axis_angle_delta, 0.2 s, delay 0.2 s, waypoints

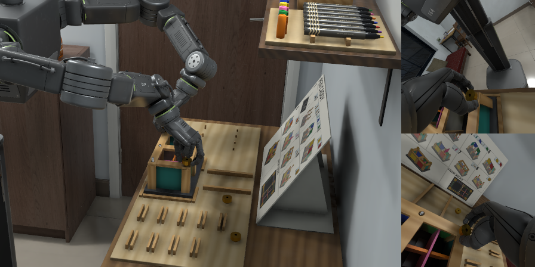R 533 -88 119, -1 1 -100, 97 -25 -1, 23, tips 10 21 104, 20 56 105, 6 57 105, -9 36 47, -18 35 43. L 445 92 119, 0 0 -100, 81 59 0, 22, tips 14 -22 104, 21 -57 106, 5 -56 105, -8 -36 47, -18 -35 43. Base. Camera 726 -1442 868, -11 89 -44, 99 14 4

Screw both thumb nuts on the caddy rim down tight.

right position: -0.2 0.0 0.2; rotation: -0.01 0.01 1.00 47.3; gripper: 3.2; thumb: 0.2 -0.5 0.0; index: 0.0 0.5 0.0; middle: 0.0 0.4 0.0; ring: 0.0 -0.2 0.5; little: 0.0 -0.2 0.4
left position: -0.1 0.1 0.2; rotation: 0.01 0.00 1.00 50.7; gripper: 3.2; thumb: -0.1 0.5 0.0; index: 0.0 -0.5 0.0; middle: 0.0 -0.6 0.0; ring: 0.0 0.1 0.3; little: 0.0 0.2 0.4
base: 0.0 0.0 0.0
